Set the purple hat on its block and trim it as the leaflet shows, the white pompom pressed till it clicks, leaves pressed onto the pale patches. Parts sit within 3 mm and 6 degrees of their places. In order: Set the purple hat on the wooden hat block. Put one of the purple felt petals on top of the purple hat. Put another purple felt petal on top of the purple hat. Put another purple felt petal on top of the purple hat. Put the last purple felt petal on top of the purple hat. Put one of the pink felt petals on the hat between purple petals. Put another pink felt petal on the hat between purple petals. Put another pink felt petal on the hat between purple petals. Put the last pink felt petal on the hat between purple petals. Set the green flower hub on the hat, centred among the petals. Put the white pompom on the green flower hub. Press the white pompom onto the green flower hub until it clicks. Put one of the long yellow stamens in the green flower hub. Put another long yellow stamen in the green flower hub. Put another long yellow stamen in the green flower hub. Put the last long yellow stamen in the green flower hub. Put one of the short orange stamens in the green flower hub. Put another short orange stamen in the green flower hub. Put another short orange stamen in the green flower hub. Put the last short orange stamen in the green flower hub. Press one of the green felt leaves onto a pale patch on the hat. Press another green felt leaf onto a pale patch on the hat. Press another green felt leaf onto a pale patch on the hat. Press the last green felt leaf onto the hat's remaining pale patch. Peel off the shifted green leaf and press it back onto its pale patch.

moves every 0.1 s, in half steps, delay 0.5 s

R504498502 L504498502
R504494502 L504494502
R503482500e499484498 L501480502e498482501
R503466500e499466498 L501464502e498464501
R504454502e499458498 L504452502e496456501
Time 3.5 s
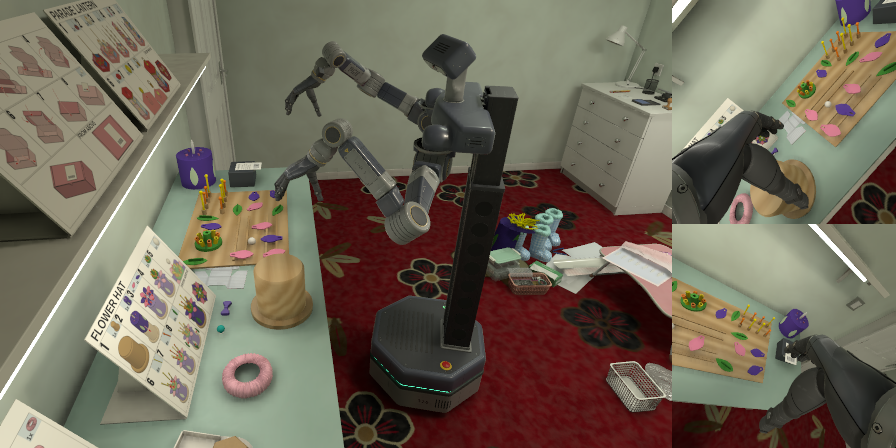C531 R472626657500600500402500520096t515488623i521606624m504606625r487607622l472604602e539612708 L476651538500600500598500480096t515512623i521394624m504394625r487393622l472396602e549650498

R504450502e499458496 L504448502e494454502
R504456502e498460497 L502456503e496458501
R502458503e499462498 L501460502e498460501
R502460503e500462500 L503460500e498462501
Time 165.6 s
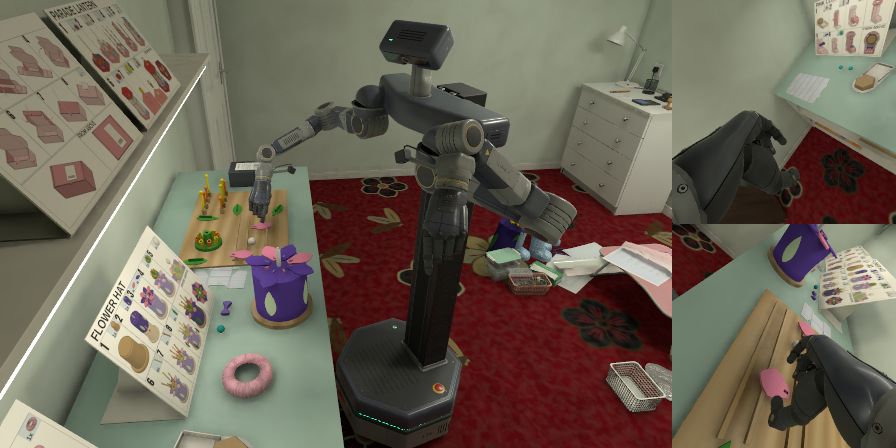C531 R435712608490599500498500400035t516513611i515581612m506544574r490540566l479539560e496637678 L547625424500600500531500595026t515482625i515425626m506456574r490460566l478461560e617622458

Re523566483
Re521566477
Re519566471
Re518564467
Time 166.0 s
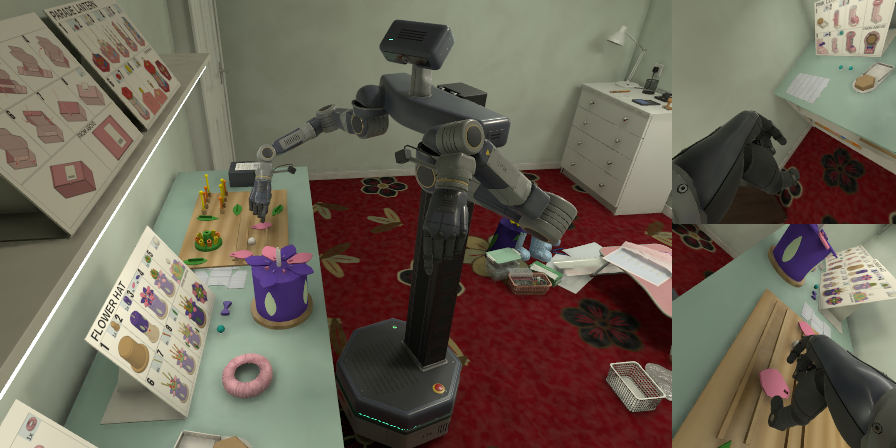C531 R435712608489599500498500400035t516513611i515581612m506544574r490540566l479539560e498643678 L547625424500600500531500595026t515482625i515425626m506456574r490460566l478461560e617622458

Re511544475
hold
hold
hold
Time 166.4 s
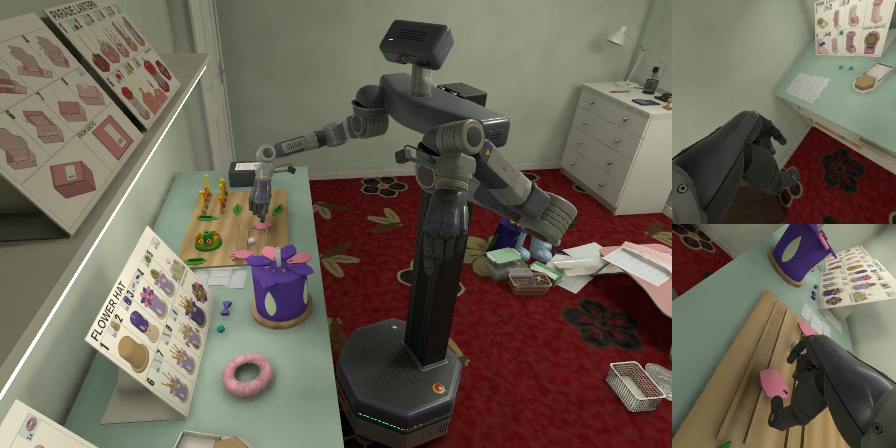C531 R435712608489599500498500400035t516513611i515581612m506544574r490540566l479539560e504658673 L547625424500600500531500595026t515482625i515425626m506456574r490460566l478461560e617622458

R497510500500488493500
R492518499499476486500
R490522497499476486500
R492524499499480488500
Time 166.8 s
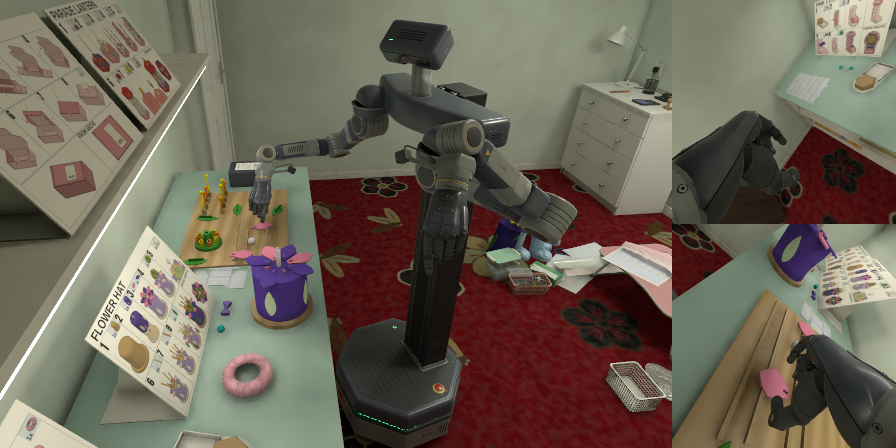C531 R435712608490599500497500400035t516513611i515581612m506544574r490540566l479539560e505664670 L547625424500600500531500595026t515482625i515425626m506456574r490460566l478461560e617622458

R497528500500488493500
R502528499t500503496i500497496
R503520500500498500500t499503500i500497500l500500499
R501508502t500502497i500497497l500501500
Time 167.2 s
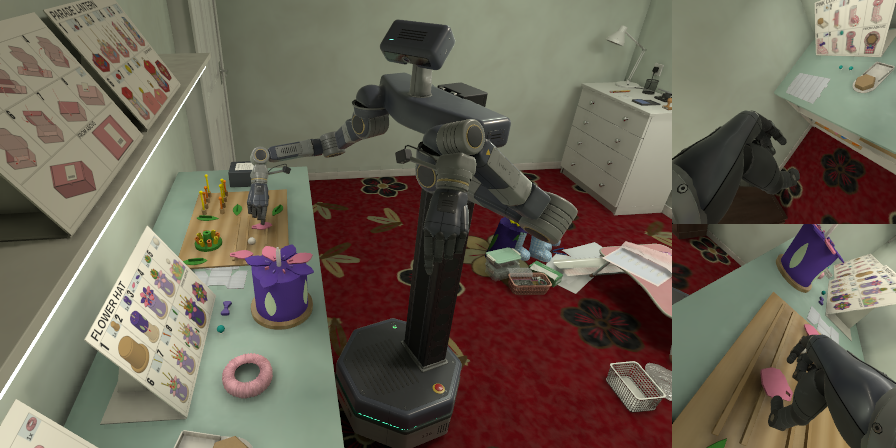C531 R434715608498600499511499401035t516513611i515581612m506544574r490540566l479539560e497662667 L547625424500600500531500595026t515482625i515425626m506456574r490460566l478461560e617622458

R501504502t500501500l500501500
R501504502t501502499i501497498m500500498r500500498l500500498
Rt501503498i501497499m500500501r500500501l500499500
Rt501503498m500500501r500500501
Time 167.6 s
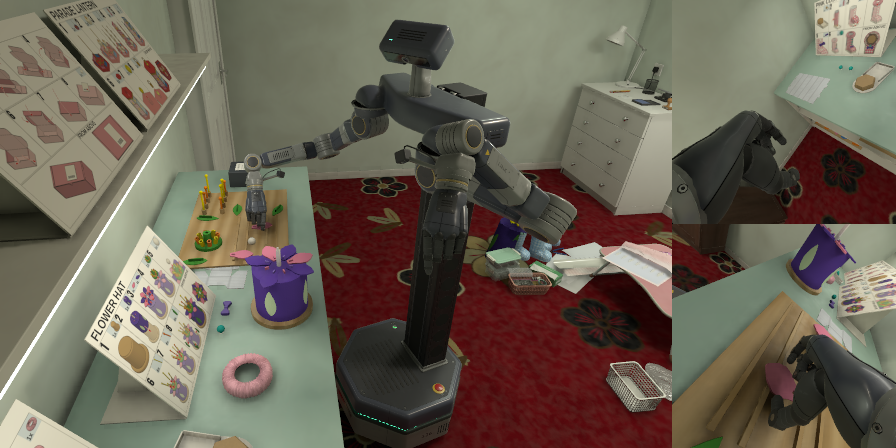C531 R433721608501600499517499401032t515515609i515579610m506544574r490540566l479539560e494663664 L548625424500600500531500595026t515482625i515425626m506456574r490460566l478461560e617622458

Rt499500500i500498499m500500501r500500501l500500501
Rt499502501i500496499m500500497r500500497l500501498
Rl501500497
Rt501505498i501495499m500500497r500500497l501501497
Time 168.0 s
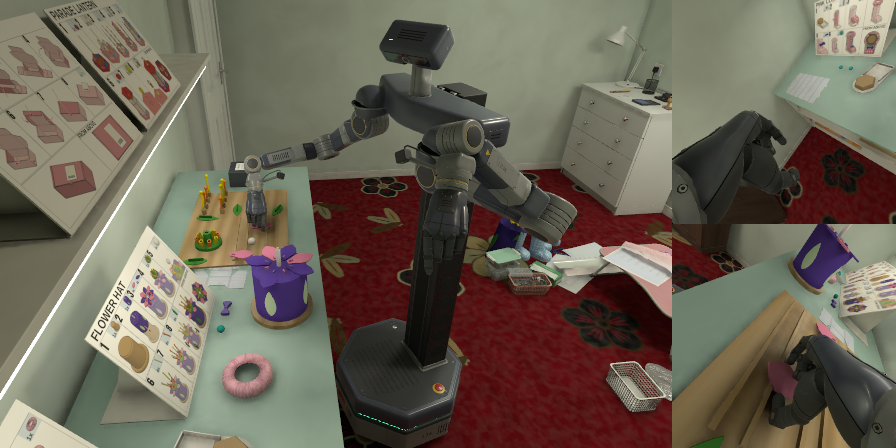C531 R433722608501600499517499401029t516516609i516577608m506544573r490540565l479539558e494663664 L547625424500600500531500595026t515482625i515425626m506456574r490460566l478461560e617622458

Rm500500497r500500497l501501498
Rm500500497r500500497l500500498
R501494502i501495499m500500497r500500497l500500498
R501488502m500500497r500500497l500500498
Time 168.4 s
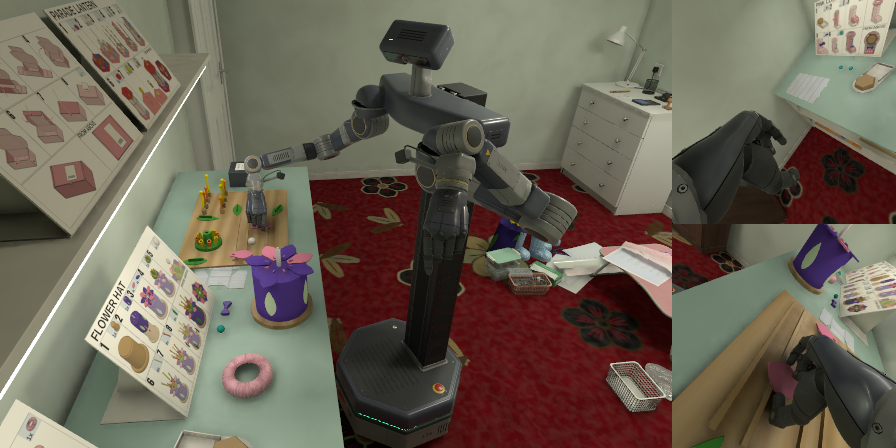C531 R433722608501600499517499401028t515517608i516575608m506544573r490540565l478539558e494663664 L547625424500600500531500595026t515482625i515425626m506456574r490460566l478461560e617622458

R503486500m500500497r500501498l500501498
R502482499500502500500
R502460499500506500500e499484513
R504434495500510500500m500501499r499501499l500501499e500476520
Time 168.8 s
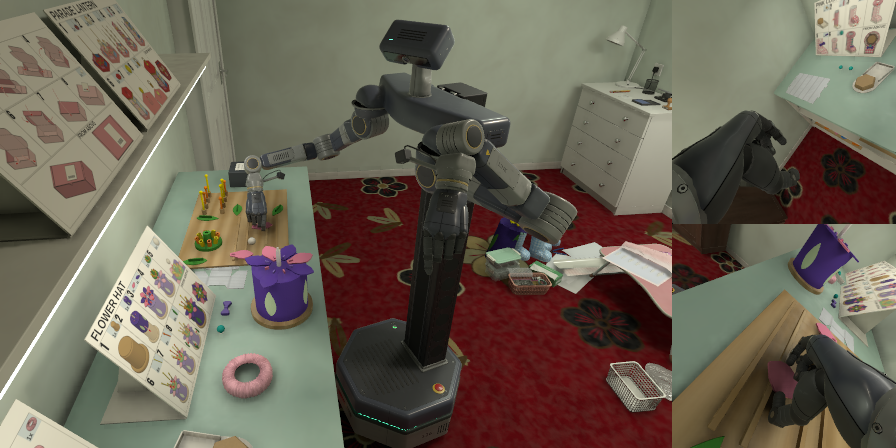C531 R433722608501600499517499401026t516518607i517574608m506544569r490540561l479540555e494663664 L547625424500600500531500595026t515482625i515425626m506456574r490460566l478461560e617622458

R507410482499514498500e500472520
R510392470499518498500e494466519
R514388458499518498500e488464514
R517394448499518498500e480466507
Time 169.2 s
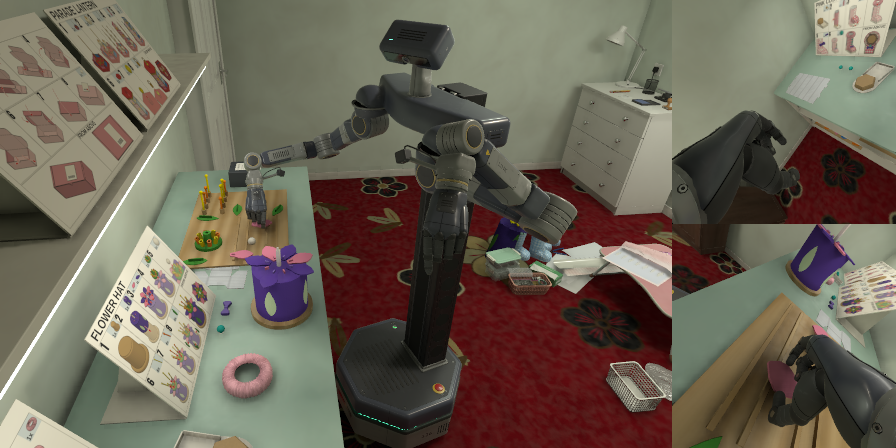C531 R433716607501600499515499401026t516518607i517574608m506544566r490541559l479541553e494661665 L547625424500600500531500595026t515482625i515425626m506456574r490460566l478461560e617622458

R519400439499518498500e473464500
R524406431498520497500e466462495
R523410423498520497500e460458490
R525416419499518498500e451450481
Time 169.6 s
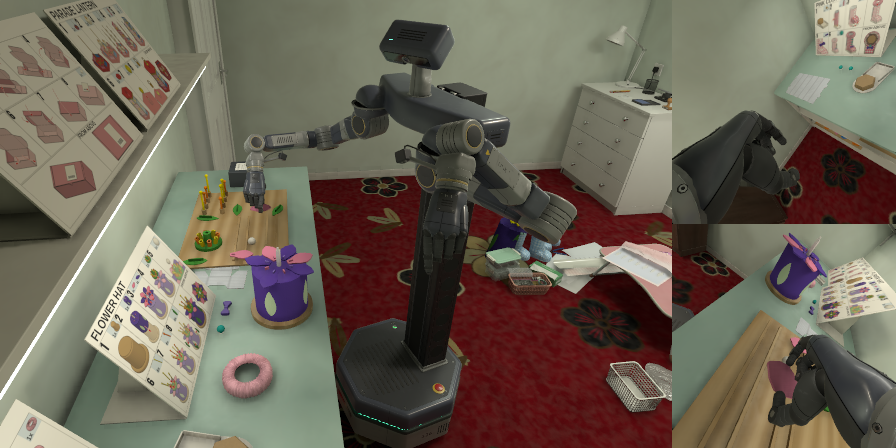C531 R435694601502600498502498400026t516518607i517574608m506545565r490541558l478542552e493654670 L547625424500600500531500595026t515482625i515425626m506456574r490460566l478461560e617622458

R526422414499518498500
R528426410499520498500
R530432406499520498500
R531438403498520497500e444438444
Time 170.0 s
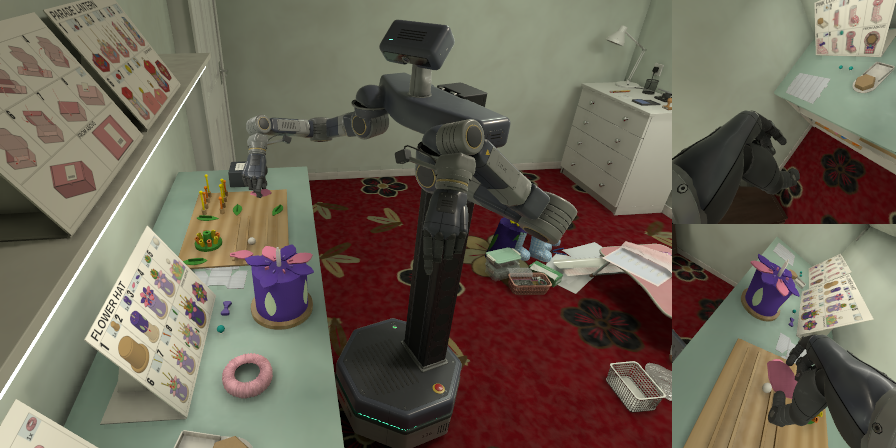C531 R440672585503600497488498401026t516518607i517574608m506545565r490541558l478542552e486645669 L547625424500600500531500595026t515482625i515425626m506456574r490460566l478461560e617622458

R531444400496520498500e447436435
R534450398497518500500e449436423
R535456395497518500500e455438409
R533464394497520500500e463444398
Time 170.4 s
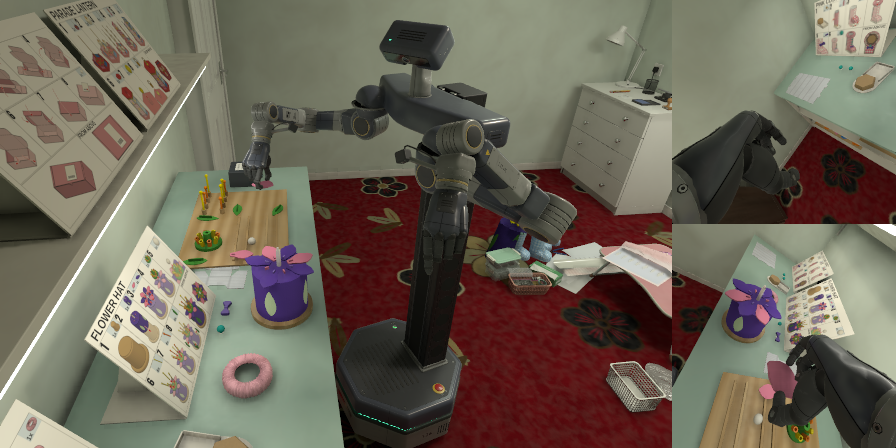C531 R445657568504600497475498403026t516518607i517574608m506545565r490541558l478542552e476636663 L547625424500600500531500595026t515482625i515425626m506456574r490460566l478461560e617622458

R534474391497520500500e471452392
R536482390497520500500e481454390
R536496390497520500500e490466385
R534510391497518500500e499480384
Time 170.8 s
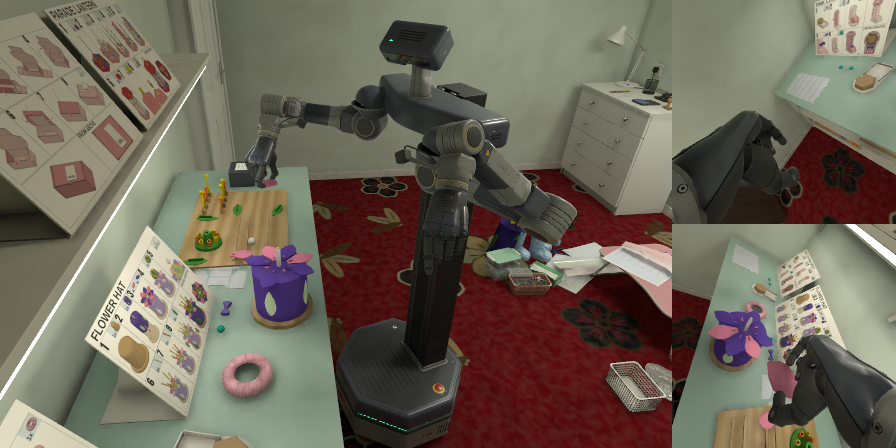C531 R453644541504600495460497408026t516518607i517574608m506545565r490541558l478542552e462618643 L547625424500600500531500595026t515482625i515425626m506456574r490460566l478461560e617622458

R532530395497518500500i500494498r500501499e506496386
R531550403497520500500e512510395
R526572417497520500500e516524407
R522590432497520500500e518536420
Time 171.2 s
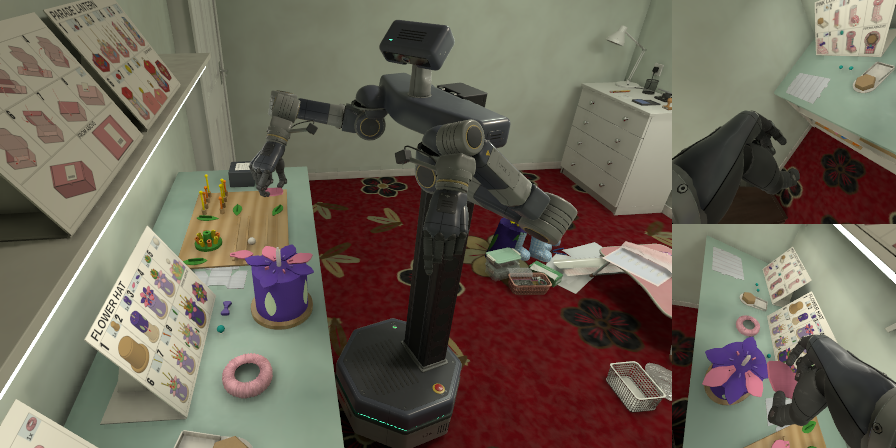C531 R461641516504600494447497416026t516518607i517574608m506545565r490541558l478542552e457608617 L548625424500600500531500595026t515482625i515425626m506456574r490460566l478461560e617622458

R516604451497518500500e515548439
R510612470497518500500e512552456
R506600488497516500500
R503578498497512500500
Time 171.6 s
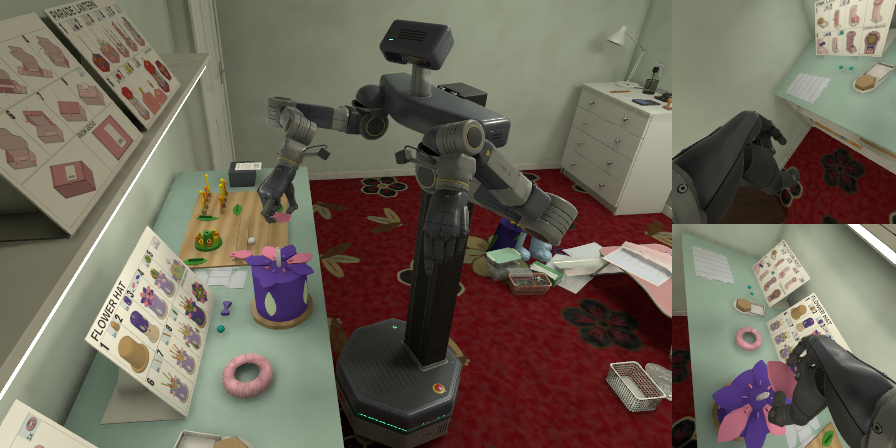C531 R467651493504600492435497424026t516518607i516574608m506545565r490542557l478542552e460609593 L548625424500600500531500595026t515482625i515425626m506456574r490460566l478461560e617622458

R500542503
R501514504500502500500
R501500504
hold
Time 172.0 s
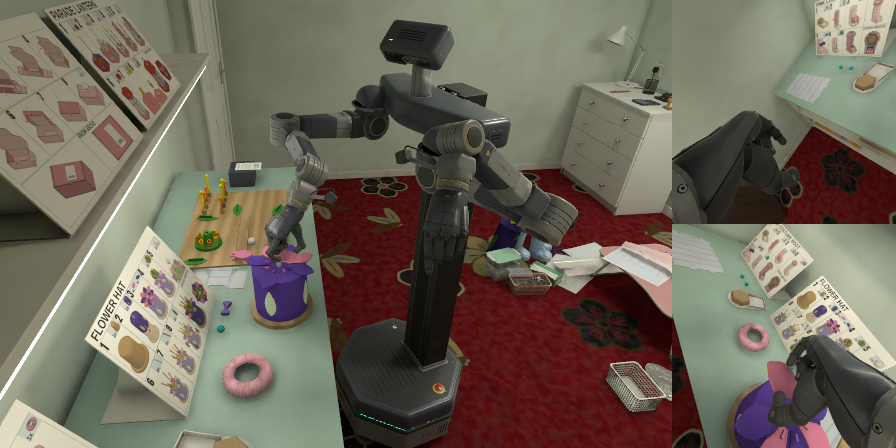C531 R470674484504599490425496434026t516518607i516574608m506545565r490542557l478542552e463619583 L547625424500600500531500595026t515482625i515425626m506456574r490460566l478461560e617622458

hold
R499504506498500501500
R499510508500500503500
R499512508500498503500
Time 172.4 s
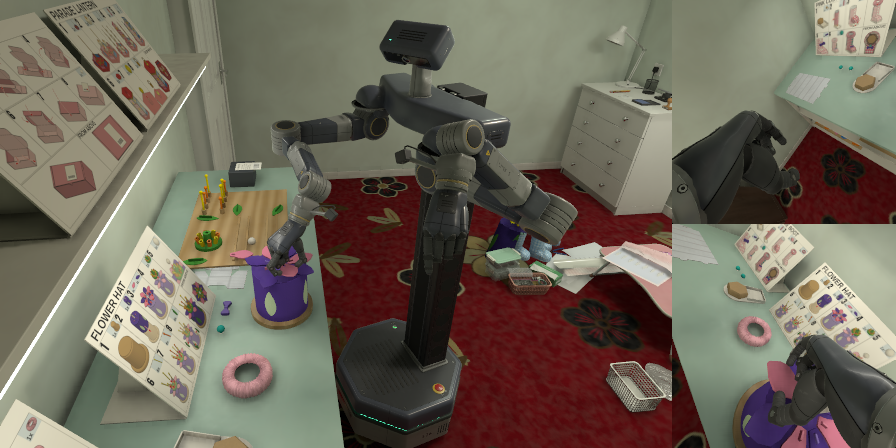C531 R470680484503599490423496436026t516518607i516574608m506545565r490542557l478542552e464623582 L548625424500600500531500595026t515482625i515425626m506456574r490460566l478461560e617622458

R499512508498498504500
R503510508
R505506506
R498502501e500496500
R493502498
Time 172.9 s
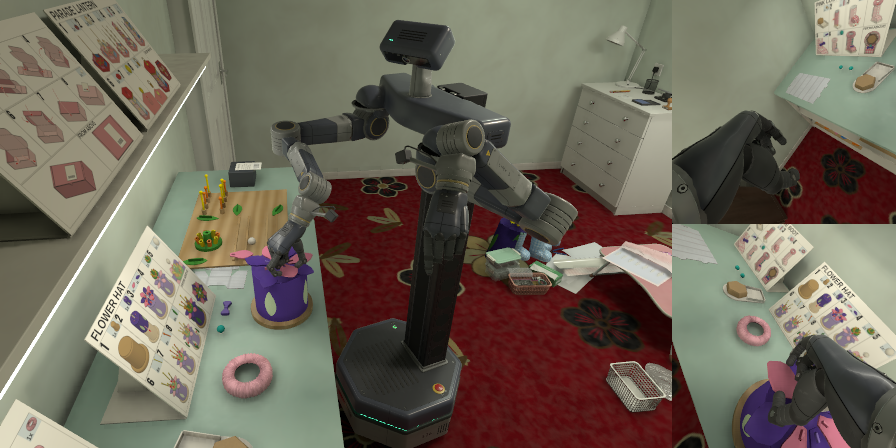C531 R470681485503599489423495436026t516518607i516574608m506545565r490542557l478542552e463623583 L548625424500600500531500595026t515482625i515425626m506456574r490460566l478461560e617622458

R499500498
R507500502
R507500500
R504502499
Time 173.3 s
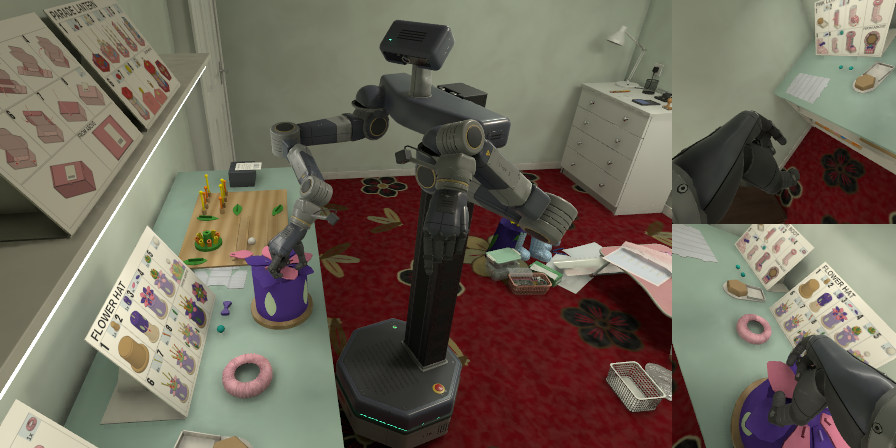C531 R470683486501599489424493435026t516518607i516574608m506545565r490542557l478542552e463624583 L548625424500600500531500595026t515482625i515425626m506456574r490460566l478461560e617622458

R500502500
R500504503
R501504504
R504504505
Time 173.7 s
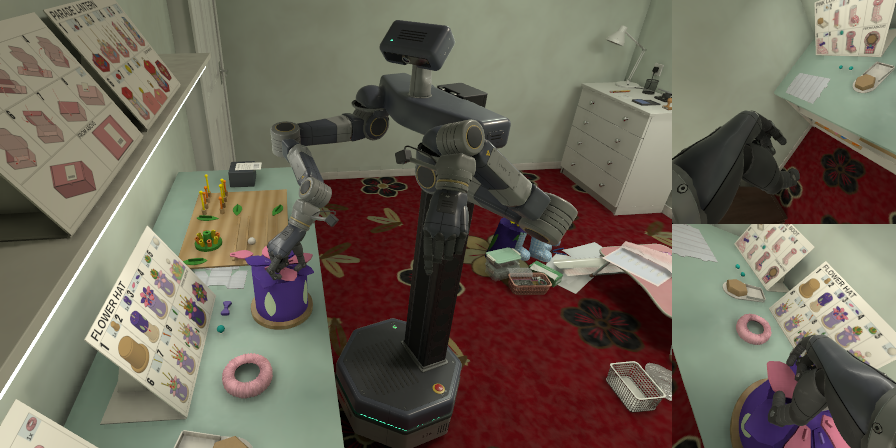C531 R470684485501599489424493435026t517518607i516574608m506545565r490542557l478542552e463624583 L547625424500600500531500595026t515482625i515425626m506456574r490460566l478461560e617622458

R502506503
hold
R500502503
hold
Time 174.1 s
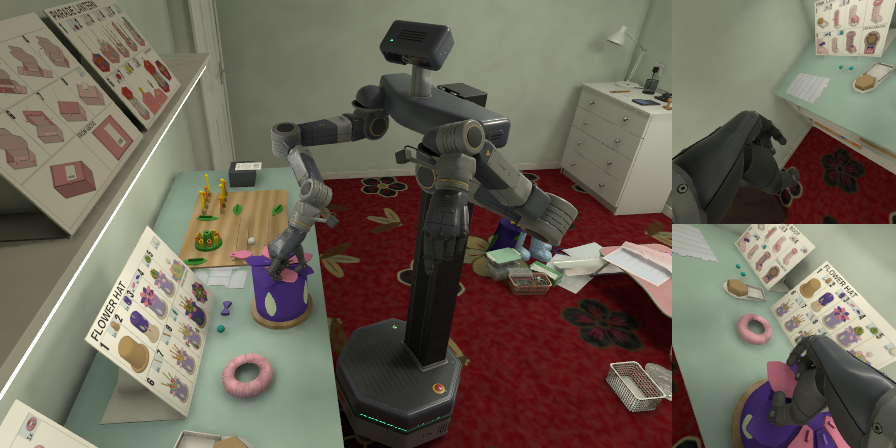C531 R470685485501599489424493435026t516518607i516574608m506545565r490542557l478542552e463625583 L548625424500600500531500595026t515482625i515425626m506456574r490460566l478461560e617622458

hold
hold
hold
R502500503e503472490
